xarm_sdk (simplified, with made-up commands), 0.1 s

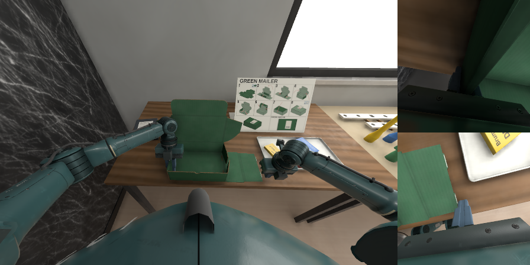R 384 -298 31, 16 -4 -99, -5 -100 4, 0. L 411 122 27, -41 1 -91, -5 -100 1, 13. Base. Head 0 45. Camera 108 -1 564, 71 0 -71, 0 -100 0
right.set_servo_cartesian([383.6, -298.1, 31.2, 177.9, -9.4, -2.3])
right.set_gripper_position(0)
left.set_servo_cartesian([410.5, 122.2, 26.7, 179.3, 24.0, -2.9])
left.set_gripper_position(102)
base.move(0.0, 0.0, 0.0)
head.move(0.0, 45.1)

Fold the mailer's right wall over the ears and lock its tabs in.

right.set_servo_cartesian([385.9, -298.9, 14.4, 177.4, -9.3, -2.0])
right.set_gripper_position(3)
left.set_servo_cartesian([403.4, 124.9, 11.9, 179.5, 27.9, -2.7])
base.move(0.1, 0.0, 0.0)
head.move(0.1, 45.0)
